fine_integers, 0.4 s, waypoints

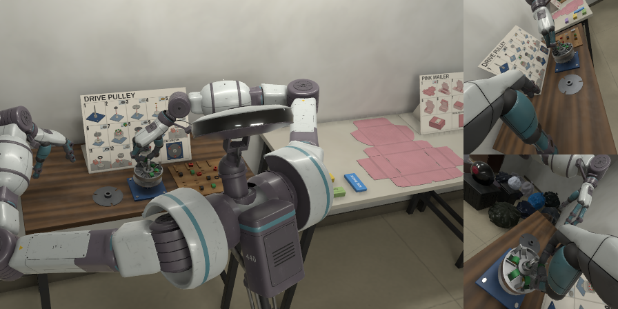R 697 -93 121, 12 1 -99, 16 99 3, 1, tips 24 42 134, 27 70 135, 9 56 78. L 784 217 152, 0 0 -100, -23 97 0, 119, tips 22 14 152, 30 -129 154, 5 -130 155. Camera -622 759 1326, 58 -57 -59, -62 -77 13
69680,-9284,12146,2417,30158,331,114,2409,4174,13392,2712,7032,13528,879,5624,7836,78355,21693,15210,3667,-31184,-63,11900,2186,1387,15164,3035,-12948,15367,526,-13015,15477

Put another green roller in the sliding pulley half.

69675,-9478,11547,2829,30123,603,0,2525,4740,13120,2830,6387,13174,882,5633,7838,78351,21700,15207,3667,-31183,-61,11859,2182,1409,15176,3028,-12908,15372,527,-13003,15474
